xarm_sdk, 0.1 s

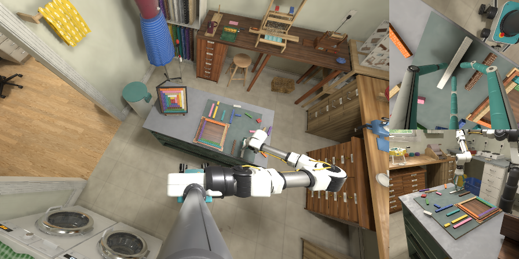R 291 -441 48, 0 0 -100, 34 94 0, 39, tips 0 -26 200, 22 12 200, -23 13 200. Base. Camera 29 -12 1166, 36 0 -93, -1 -100 -1
arm.set_servo_cartesian([290.9, -441.3, 47.7, 179.9, 0.0, 160.1])
arm.set_gripper_position(189)
arm.move_thumb(0.0, -25.8, 199.5)
arm.move_index(22.3, 12.4, 199.5)
arm.move_middle(-22.7, 13.0, 199.9)
base.move(0.0, 0.0, 0.0)

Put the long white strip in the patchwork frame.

arm.set_servo_cartesian([289.8, -441.4, 28.5, 179.9, 0.0, 160.1])
arm.move_thumb(0.0, -25.3, 199.7)
arm.move_index(22.9, 12.6, 199.6)
arm.move_middle(-22.5, 12.9, 199.9)
base.move(0.1, 0.1, 0.0)
